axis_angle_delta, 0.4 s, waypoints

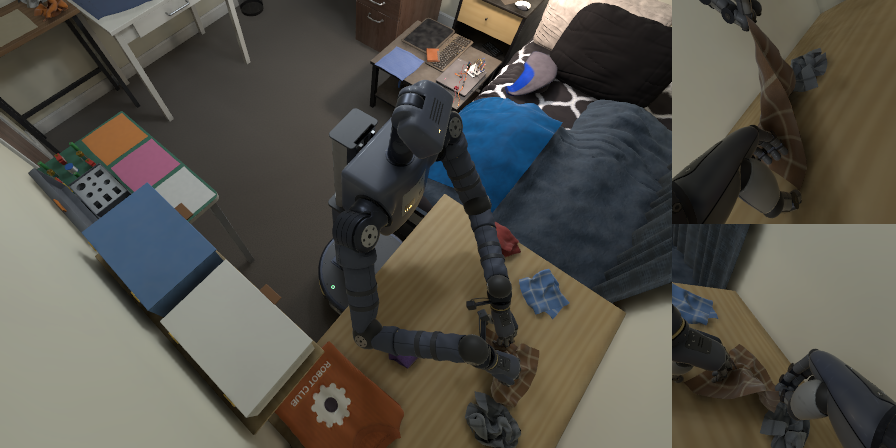R 596 -224 175, 11 4 -99, 92 36 12, 0, tips 14 52 119, 21 56 125, 4 54 124, -13 51 122, -27 53 109. L 571 -92 10, 3 -1 -100, -85 53 -3, 52, tips 15 -13 124, 21 -80 125, 4 -80 125, -13 -81 121, -28 -83 109. Base. Camera 301 -566 1310, -29 33 -90, 79 62 -3

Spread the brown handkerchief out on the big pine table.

right position: 0.0 0.0 0.0; rotation: -0.50 0.71 0.49 0.9; thumb: 0.5 1.7 -0.9; index: -0.1 -1.5 -0.6; middle: 0.0 -0.7 -0.3; ring: 0.0 0.1 0.0; little: 0.0 0.0 0.0
left position: 0.0 0.0 -2.0; rotation: -0.72 -0.70 0.01 0.2; gripper: 4.7; thumb: 0.0 -0.5 0.0; index: 0.0 0.3 0.0; middle: 0.0 0.1 0.0; ring: 0.0 0.6 0.0; little: 0.0 0.6 0.0
base: 0.0 0.0 0.0
